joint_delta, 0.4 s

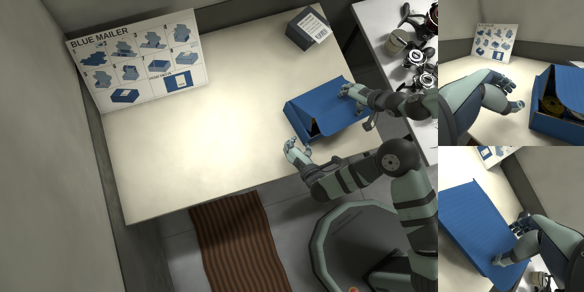R joints 131 -7 34 100 35 5 13, 550 -26 173, 2 -1 -100, 100 -1 2, 68, tips 13 -1 105, 18 80 106, 3 79 105, -11 80 102. L joints 110 -19 -33 114 -55 62 41, 548 168 125, 44 -65 -62, -86 -51 -7, 30, tips 12 -18 104, 17 -61 106, 3 -61 105, -11 -62 102. Torso joints 758. Base. Camera 413 586 1291, 23 -16 -96, -59 -81 -1

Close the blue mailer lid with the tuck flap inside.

R499500500500500502500491t500508501i500497500m500498500r500500499 L462613474401300389156501t500500500r500500500 B500500500
